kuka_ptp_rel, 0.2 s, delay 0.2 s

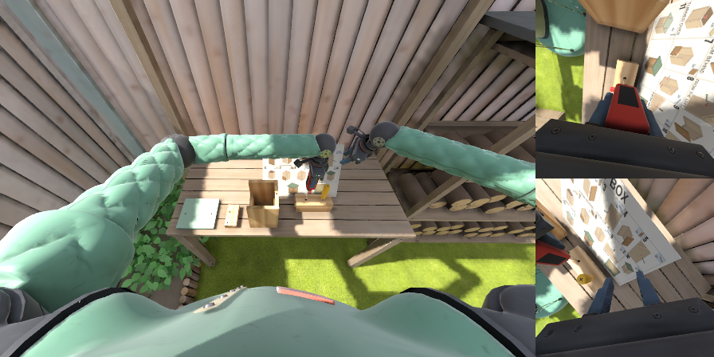R joints 53 70 -68 119 66 -59 -15, 702 -350 1064, 36 25 -90, 86 -46 22, 40. L joints 67 10 -89 99 66 -90 -3, 623 -202 999, 0 1 -100, 100 -3 0, 42. Torso joints 891. Base. Head 0 52. Camera 140 -7 1643, 61 0 -79, 0 -100 0

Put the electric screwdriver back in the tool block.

L: PTP_REL {A1 -0.36, A2 -0.05, A3 0.02, A4 -0.52, A5 0.25, A6 0.08, A7 0.03}
L: GRIP(32.0)
